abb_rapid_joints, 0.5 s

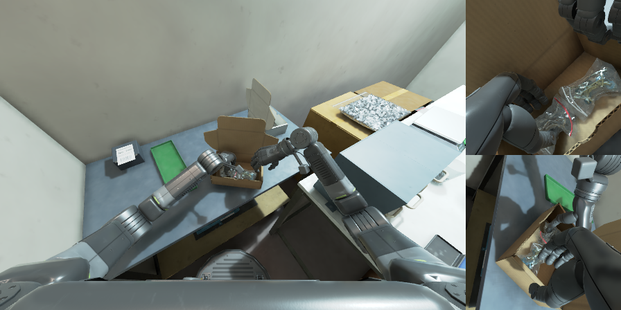R joints 32 27 -28 96 67 -86 -63, 453 -134 112, 18 -2 -98, -6 100 -3, 38, tips 15 20 124, 21 73 125, 4 74 125, -13 74 122, -27 76 109. L joints 32 16 -50 90 17 -63 31, 500 12 44, 4 -7 -100, -93 36 -7, 40, tips 15 -19 124, 21 -74 125, 4 -74 125, -12 -75 122, -27 -77 109. Torso joints 396. Base. Head 0 50. Camera 69 -1 664, 64 0 -77, 0 -100 0
T_ROB_R: MoveAbsJ [32.2,27.3,-28.1,95.6,66.7,-86.1,-63.0], vmax, fine, tool0;
T_ROB_R: g_MoveTo 38.5;
T_ROB_R: Set_thumb [14.6,20.2,124.2];
T_ROB_R: Set_index [21.1,73.5,125.0];
T_ROB_R: Set_middle [3.8,73.8,125.3];
T_ROB_R: Set_ring [-12.6,74.5,121.5];
T_ROB_R: Set_little [-27.5,76.2,109.4];
T_ROB_L: MoveAbsJ [32.5,15.9,-50.2,90.5,17.3,-62.6,31.2], vmax, fine, tool0;
T_ROB_L: g_MoveTo 40.0;
T_ROB_L: Set_thumb [14.9,-18.9,124.3];
T_ROB_L: Set_index [20.6,-74.2,125.0];
T_ROB_L: Set_middle [3.9,-73.8,125.0];
T_ROB_L: Set_ring [-12.3,-74.5,121.6];
T_ROB_L: Set_little [-27.3,-76.7,108.9];
Set_torso [396.0];
Set_base [0.0,0.0,0.0];
Set_head [0.0,50.0];

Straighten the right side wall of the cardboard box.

T_ROB_R: MoveAbsJ [30.6,27.1,-28.7,94.1,65.9,-83.9,-65.0], vmax, fine, tool0;
T_ROB_R: g_MoveTo 36.0;
T_ROB_R: Set_thumb [15.1,24.2,123.7];
T_ROB_R: Set_index [21.1,73.3,125.0];
T_ROB_R: Set_middle [3.8,73.5,124.6];
T_ROB_R: Set_ring [-12.6,70.0,121.5];
T_ROB_R: Set_little [-27.5,71.7,109.4];
T_ROB_L: MoveAbsJ [34.4,16.1,-49.1,94.5,19.0,-67.8,31.3], vmax, fine, tool0;
T_ROB_L: g_MoveTo 43.2;
T_ROB_L: Set_thumb [14.9,-17.4,124.3];
T_ROB_L: Set_index [20.6,-76.7,125.0];
T_ROB_L: Set_middle [3.9,-76.3,125.0];
T_ROB_L: Set_ring [-12.3,-77.0,121.6];
T_ROB_L: Set_little [-27.3,-79.2,108.9];
Set_base [0.1,0.1,0.0];
